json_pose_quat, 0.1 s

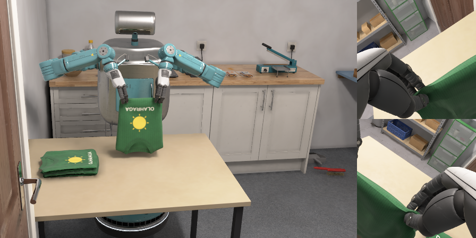R 501 -67 286, -11 26 -96, 99 13 -8, 2, tips 17 41 123, 21 57 124, 5 58 124. L 493 78 285, -6 -21 -98, -100 -6 8, 3, tips 16 -41 122, 21 -58 124, 4 -59 125. Base. Camera 2251 -133 856, -92 16 -35, 16 99 5
{"right": {"position": [0.501, -0.067, 0.286], "rotation": [0.127, -0.656, -0.742, -0.062], "gripper": 0.002, "thumb": [0.017, 0.041, 0.123], "index": [0.021, 0.057, 0.124], "middle": [0.005, 0.058, 0.124]}, "left": {"position": [0.493, 0.078, 0.285], "rotation": [0.099, 0.725, -0.680, 0.050], "gripper": 0.003, "thumb": [0.016, -0.041, 0.122], "index": [0.021, -0.058, 0.124], "middle": [0.004, -0.059, 0.125]}, "base": [0.000, 0.000, 0.000]}

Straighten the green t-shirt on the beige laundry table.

{"right": {"position": [0.502, -0.067, 0.303], "rotation": [0.116, -0.654, -0.743, -0.073], "gripper": 0.000, "thumb": [0.016, 0.049, 0.119], "index": [0.021, 0.050, 0.121], "middle": [0.004, 0.055, 0.123]}, "left": {"position": [0.496, 0.079, 0.302], "rotation": [0.088, 0.724, -0.682, 0.060], "gripper": 0.000, "thumb": [0.016, -0.050, 0.119], "index": [0.021, -0.050, 0.121], "middle": [0.004, -0.055, 0.123]}}
